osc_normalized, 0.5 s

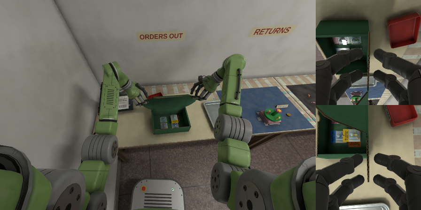R 593 -209 1001, 0 46 -89, 99 13 7, 15, tips 18 -15 147, 18 16 146, -18 15 147, -18 -15 147. L 553 94 1001, 12 -44 -89, 99 12 7, 15, tips 18 15 146, 18 -16 146, -18 -16 146, -18 16 146. Base. Camera 107 1 1570, 58 2 -81, 3 -100 0

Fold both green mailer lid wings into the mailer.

[-0.011, 0.056, -0.100, 0.000, -0.008, -0.097, 1.00, 0.000, 0.045, 0.000, 0.000, -0.045, 0.004, 0.000, -0.041, 0.001, 0.000, 0.041, 0.001, 0.001, -0.050, -0.094, 0.003, 0.002, 0.105, 1.00, 0.000, -0.045, 0.000, 0.000, 0.041, 0.001, 0.000, 0.041, 0.001, 0.000, -0.041, 0.000, 0.000, 0.000, 0.000]
